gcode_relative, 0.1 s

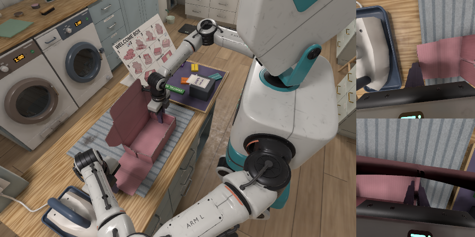R 480 -49 17, 2 0 -100, -6 -100 0, 9. L 497 344 30, 0 0 -100, -6 -100 0, 0. Base. Camera 159 460 791, 25 -56 -79, -92 -38 -2

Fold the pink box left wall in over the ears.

T1 G91 G1 X0.0 Y0.0 Z0.0 A0.0 B0.0 C0.0 S4.0
T2 G91 G1 X-0.3 Y-0.3 Z-6.2
